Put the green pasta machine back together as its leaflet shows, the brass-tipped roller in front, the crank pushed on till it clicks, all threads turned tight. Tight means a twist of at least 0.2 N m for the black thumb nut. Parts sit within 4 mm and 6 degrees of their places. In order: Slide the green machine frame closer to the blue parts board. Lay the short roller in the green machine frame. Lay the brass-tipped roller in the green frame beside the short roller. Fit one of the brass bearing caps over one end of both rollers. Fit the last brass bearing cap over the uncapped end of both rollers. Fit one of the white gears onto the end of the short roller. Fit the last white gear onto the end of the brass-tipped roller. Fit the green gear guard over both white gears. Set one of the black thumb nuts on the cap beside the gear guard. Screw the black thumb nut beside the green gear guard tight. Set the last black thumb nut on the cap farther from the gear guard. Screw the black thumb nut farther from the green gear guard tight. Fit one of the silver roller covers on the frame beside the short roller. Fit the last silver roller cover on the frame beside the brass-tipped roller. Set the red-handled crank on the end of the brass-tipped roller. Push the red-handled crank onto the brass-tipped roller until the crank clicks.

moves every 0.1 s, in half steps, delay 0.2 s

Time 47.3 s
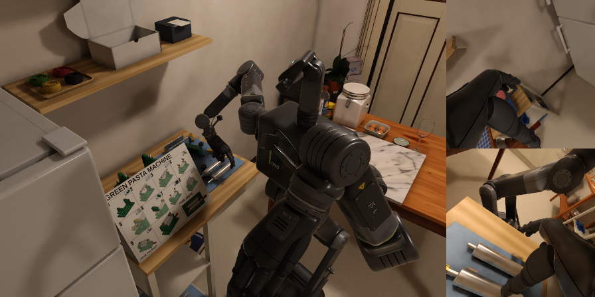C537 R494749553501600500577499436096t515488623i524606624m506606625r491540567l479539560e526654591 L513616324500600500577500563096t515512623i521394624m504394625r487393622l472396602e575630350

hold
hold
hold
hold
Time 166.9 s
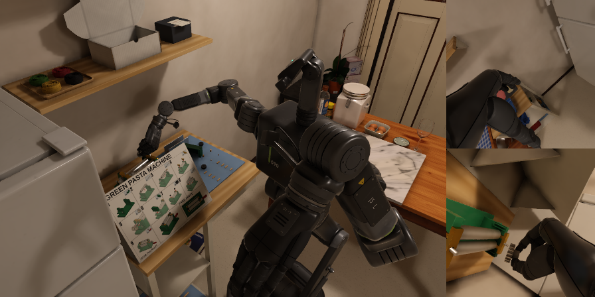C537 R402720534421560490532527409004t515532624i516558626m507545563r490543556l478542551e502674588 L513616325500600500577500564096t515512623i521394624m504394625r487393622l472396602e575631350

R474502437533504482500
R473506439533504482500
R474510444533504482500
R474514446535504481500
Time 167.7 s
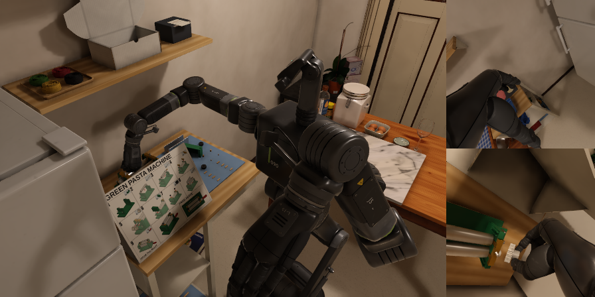C537 R391725512439575526540557428004t515532624i516558626m507545563r490543556l478542551e466661568 L513616325500600500577500564096t515512623i521394624m504394625r487393622l472396602e575631350

R477536462536504482500
R477540467535504481500
R478544473533504482500
R480550481532506483500e460518387
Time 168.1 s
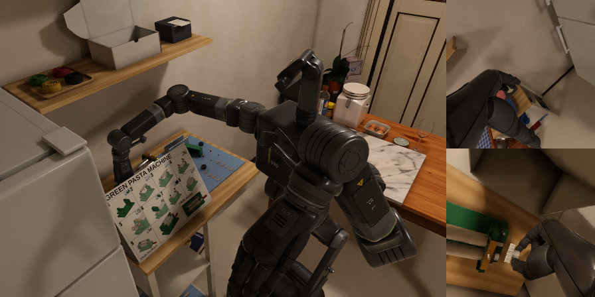C537 R386732505450573546546568442004t515532624i516558626m507545563r490543556l478542551e451662549 L513616324500600500577500564096t515512623i521394624m504394625r487393622l472396602e575631350

R484554493530504484500
R487552501526504485500
R492542507519502489500
R497528506512502493500t502509498
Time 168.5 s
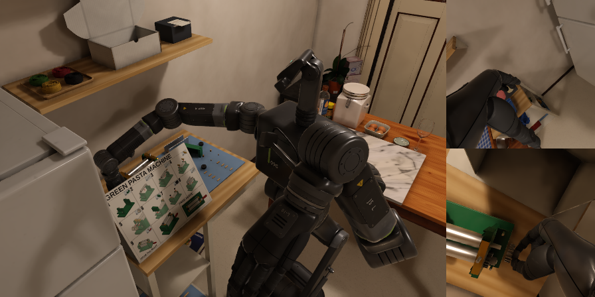C537 R383742502460567563553572456004t515532624i516558626m507545563r490543556l478542551e443665527 L513616324500600500577500564096t515512623i521394624m504394625r487393622l472396602e575631350

R499514507505500497500
hold
hold
hold
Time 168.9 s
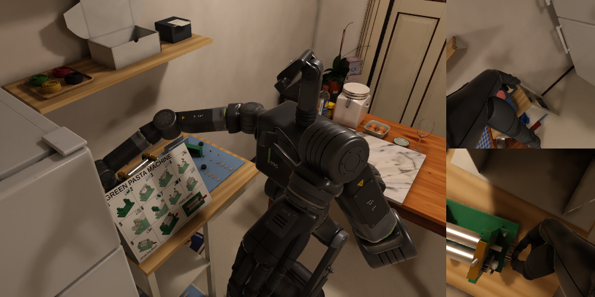C537 R382748504464564568556573461004t516532624i516558626m507545563r490543556l478542551e442671516 L513616324500600500577500564096t515512623i521394624m504394625r487393622l472396602e575631350

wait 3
R503496501
R505496502
hold
hold
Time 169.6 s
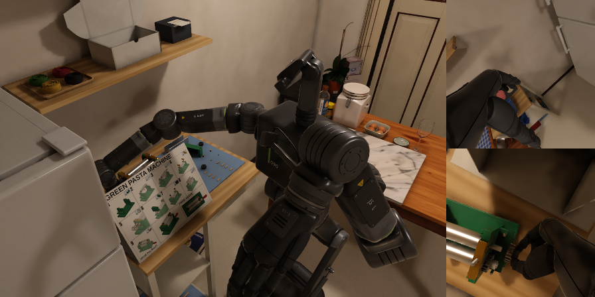C537 R382748503464564568556573461004t516532624i516558626m507545563r490543556l478542551e442671516 L513616324500600500577500564096t515512623i521394624m504394625r487393622l472396602e575631350

hold
R503498505502498499500
R504498507504496498500
R504498507
hold
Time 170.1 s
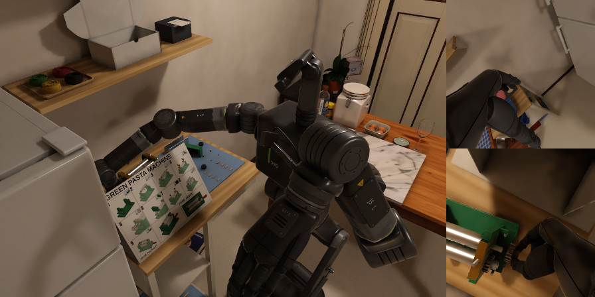C537 R382748504464564568556573461004t516532624i516558626m507545563r490543556l478542551e442671517 L513616324500600500577500564096t515512623i521394624m504394625r487393622l472396602e575631350

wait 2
R505496502
R506496503
R507498505
R507498505502500499500
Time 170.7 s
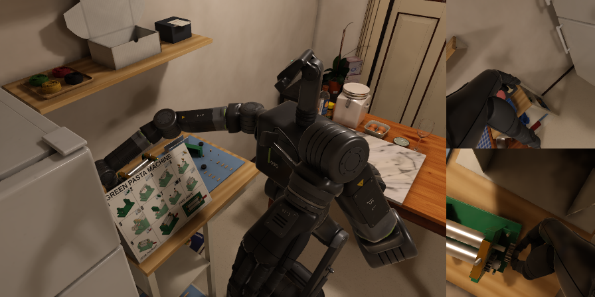C537 R382748505463563568557573463004t516532624i516558626m507545563r490543556l478542551e442671517 L513616324500600500577500564096t515512623i521394624m504394625r487393622l472396602e575631350

R508498507
R508496507
R507496508
R507496508
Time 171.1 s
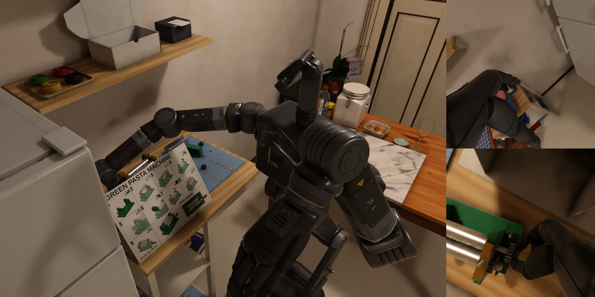C537 R383748506464563569558573463004t516532624i516558626m507545563r490543556l478542551e442671519 L513616324500600500577500564096t515512623i521394624m504394625r487393622l472396602e575631350

R509498511
R509498511
R508498510
R508496510
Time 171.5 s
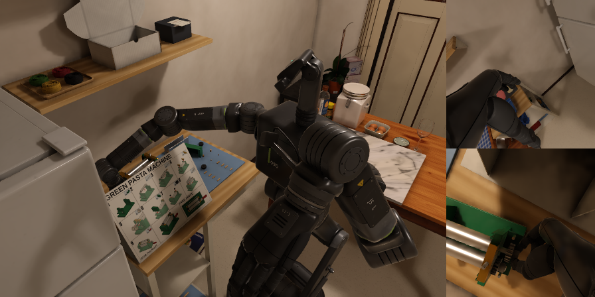C537 R384748508464563569558573463004t516532624i516558626m507545563r490543556l478542551e443670521 L513616324500600500577500564096t515512623i521394624m504394625r487393622l472396602e575631350

R510496510
R510496510
R508498507
hold
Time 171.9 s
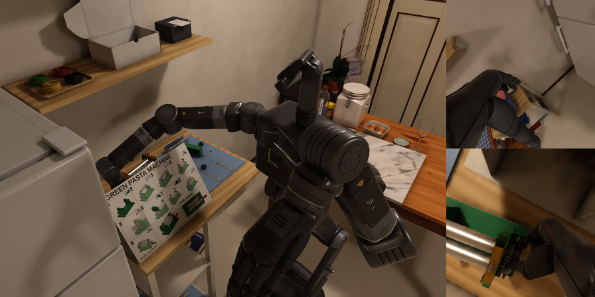C537 R386748510464563569558573464004t516532624i516558626m507545563r490543556l478542551e443670524 L513616324500600500577500564096t515512623i521394624m504394625r487393622l472396602e575631350

R503496501
hold
hold
R503498501
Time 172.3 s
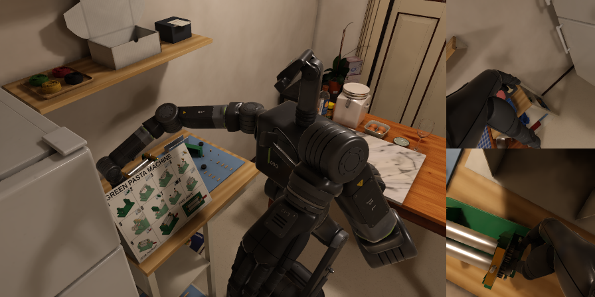C537 R386748510464563569558573463004t516532624i516558626m507545563r490543556l478542551e443670525 L513616324500600500577500564096t515512623i521394624m504394625r487393622l472396602e575631350

hold
hold
Rt500506498i501493498
Rt500502500i500498500
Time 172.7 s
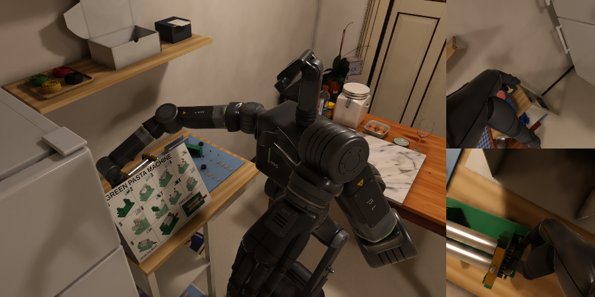C537 R386748510464563569558573463004t516532624i516558626m507545563r490543556l478542551e443670525 L513616324500600500577500564096t515512623i521394624m504394625r487393622l472396602e575631350

Rt500499500i500501500
Rt500499500i500501500
Rt500498500i500502500
Rt500498500i500503500
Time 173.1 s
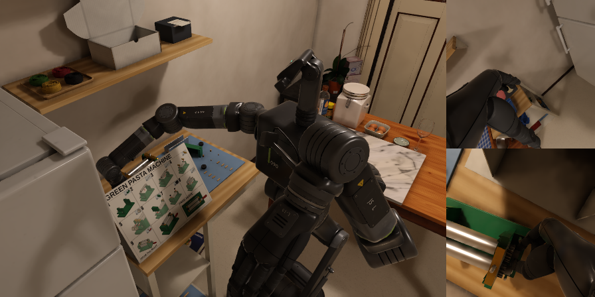C537 R386748510464563569558573463006t516531625i516559626m507545563r490543556l478542551e443670525 L513616324500600500577500564096t515512623i521394624m504394625r487393622l472396602e575631350

Rt500495500i499508500m500500502r500499502l500499501
Rt500497500i499508500m500498504r500498504l500499503
Rt500499500i499508499m500499508r500499503l501498506
Rm500500505r500499506
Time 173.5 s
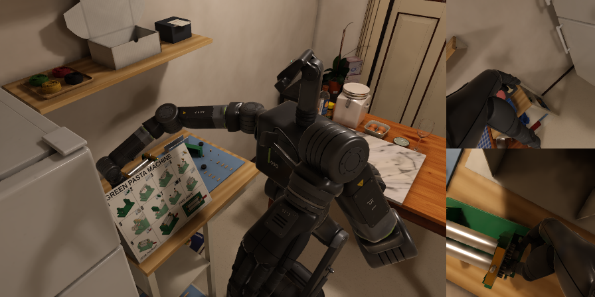C537 R386748510464563569558573463010t516528625i516562626m507545563r490543556l478541551e443670525 L513616324500600500577500564096t515512623i521394624m504394625r487393622l472396602e575631350

R504494498m500500502l501500502
R502482487m500500502r500500504l500500502
R502464478498502501500r500500502l500499502
R504444477496504500500i500499501m500500502r500500502l501499503
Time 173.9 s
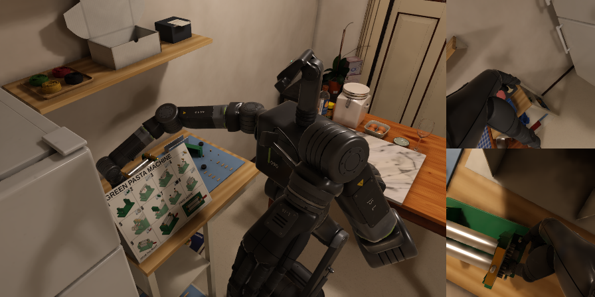C537 R386748510464563569558573463014t516527625i515569625m507544570r490541562l479539556e443670525 L513616324500600500577500564096t515512623i521394624m504394625r487393622l472396602e575631350

R506434490494508501500i500497501m500500502l501500502
R509440509485516502500m500500502r500500501
R512454525479526503500m499500502
R514470538474530503500
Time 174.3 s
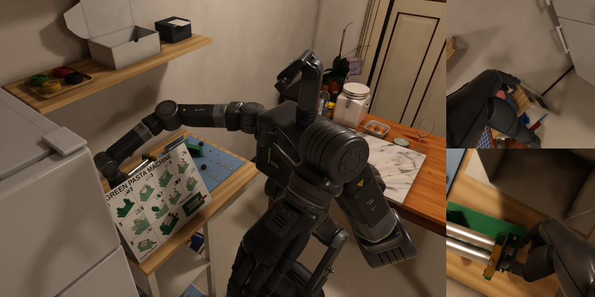C537 R386739506465565568556572460014t516527625i515569625m507544572r490541565l479539559e443666526 L513616324500600500577500564096t515512623i521394624m504394625r487393622l472396602e575631350

R518478540473530501500t499500500m500500501
R519480542473530501500
R519480542474530503500
R517478543472530504500
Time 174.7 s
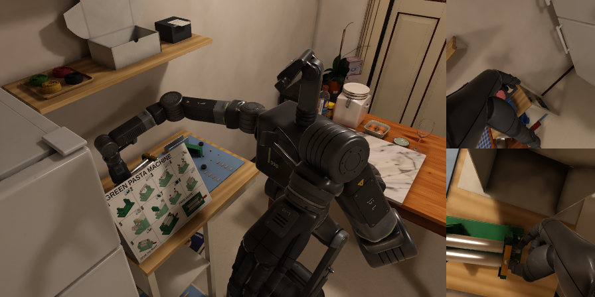C537 R389732512477575562546565439013t515527625i515567626m506543574r490541566l479539559e446663539 L513616325500600500577500564096t515512623i521394624m504394625r487393622l472396602e575631350

R519476542471530502500
R518476540473530501500
R517474539474530503500
R517474539474530503500
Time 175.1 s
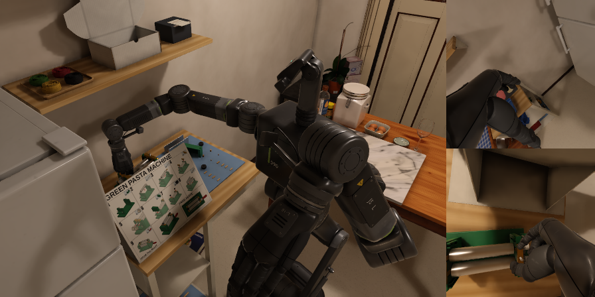C537 R393729520487585551530552420013t515527625i515567626m507543574r490541566l479539559e453662552 L513616324500600500577500564096t515512623i521394624m504394625r487393622l472396602e575631350

R518472540474530503500
R520474539473530501500
R520474541473530501500
R520476544471530502500
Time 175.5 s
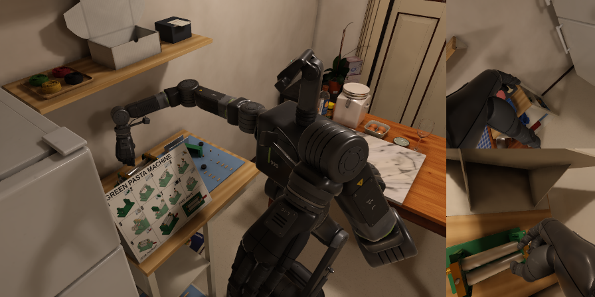C537 R396725528495593536511536408013t515527625i515567626m507543574r490541566l479539559e461662564 L513616325500600500577500564096t515512623i521394624m504394625r487393622l472396602e575631350

R521480546474530503500
R523482549474530503500
R525486553474528503500e560506542 Le500498500
R526490556474528503500
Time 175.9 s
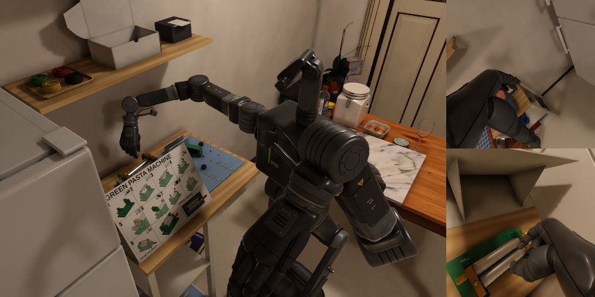C537 R399721536499598519491518402013t515527625i515567626m507543574r490541566l479539559e471661573 L513616325500600500577500564096t515512623i521394624m504394625r487393622l472396602e575631350

R526494552478524501500
R517496532487514501500
hold
hold
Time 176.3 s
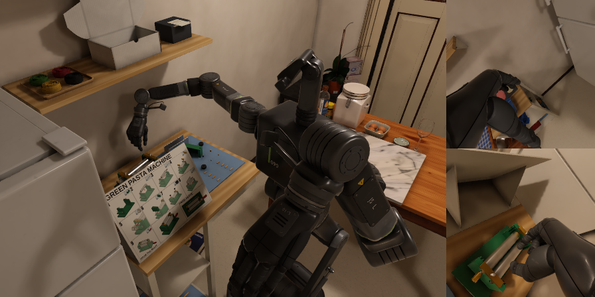C537 R404719546500600502472501404013t515527625i515567626m507543574r490541566l479539559e483662581 L513616325500600500577500564096t515512623i521394624m504394625r487393622l472396602e575631350

hold
hold
hold
hold
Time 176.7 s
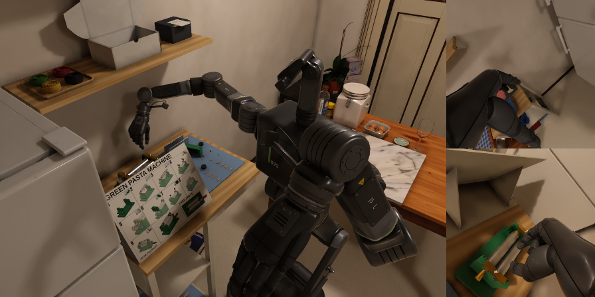C537 R405719547500600499470499404013t515527625i515567626m507543574r490541566l479539559e484662582 L513616325500600500577500564096t515512623i521394624m504394625r487393622l472396602e575631350

hold
R499498498
hold
hold
hold
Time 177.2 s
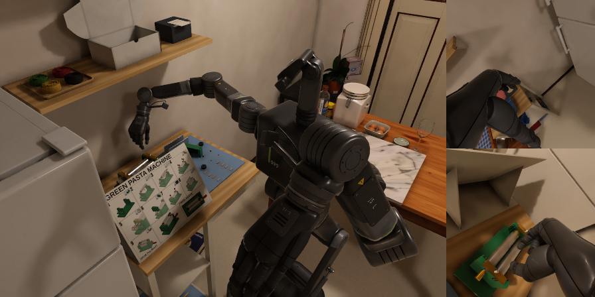C537 R405719548500600499470499404013t515527625i515567626m507543574r490541566l479539559e484662582 L513616325500600500577500564096t515512623i521394624m504394625r487393622l472396602e575631350

Rt500499500i500502500m500500501
Rt500490502i500512502m499501514
Rt500476502i504526502m498512534
Rt500467499i504529499m497546546
Rt501471496i507524496m500558535
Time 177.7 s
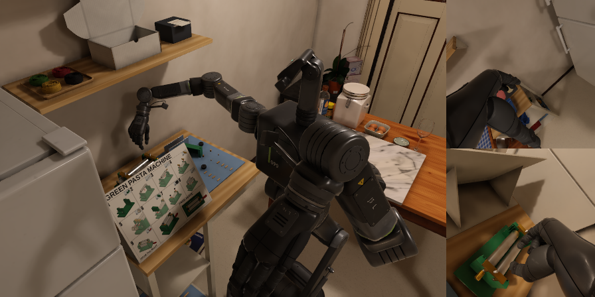C537 R405719547500600499470499404017t515524625i515571626m506543578r490541566l479539559e484662582 L513616325500600500577500564096t515512623i521394624m504394625r487393622l472396602e575631350

Ri506513496m502543514
Rt500493498m502523501
hold
hold
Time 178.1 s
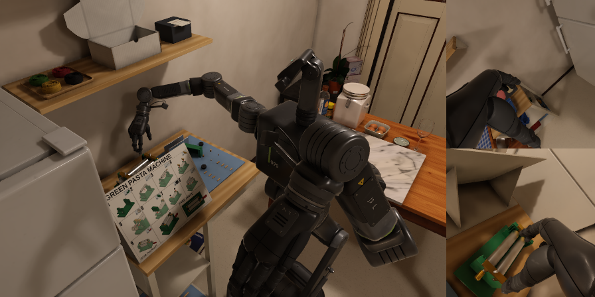C537 R405719547500600499470499404093t515490623i522599626m505597626r490541566l479539559e484662582 L513616325500600500577500564096t515512623i521394624m504394625r487393622l472396602e575631350

hold
hold
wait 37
R497490504502516499500t500508501i500500499m500496500
R491486509503530496500t500514501i500494499m500490500
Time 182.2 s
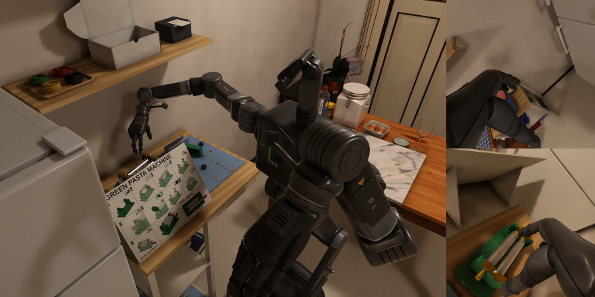C537 R405719547500600499470499404096t515488623i524601626m506606625r490541566l479539559e484662582 L513616325500600500577500564096t515512623i521394624m504394625r487393622l472396602e575631350

R490484515503540496500t500516501i500492499m500487500
R495488516502540499500t500513500i500493499m500487500
R499490519502542499500t500513500i500492499m500488500
R503492519502540499500t500513500i500488500m500488500
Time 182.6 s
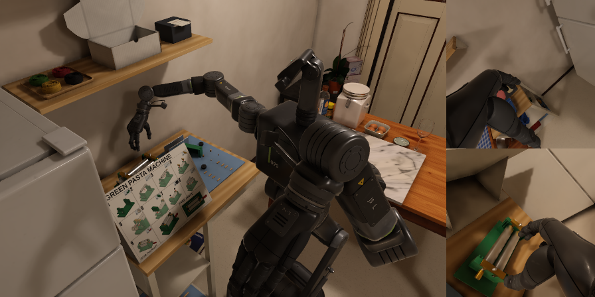C537 R403717550502600500452501412075t515503624i523593625m506594625r490541566l479539559e486662583 L513616325500600500577500564096t515512623i521394624m504394625r487393622l472396602e575631350

R504492520504540498500t500506500i500488500m500488500
R507494521504540498500t500504500i500495500m500495500
R510496522502542499500t500502500i500495500m500496500
R512500521502542499500t500501500i500499500m500499500e534490511
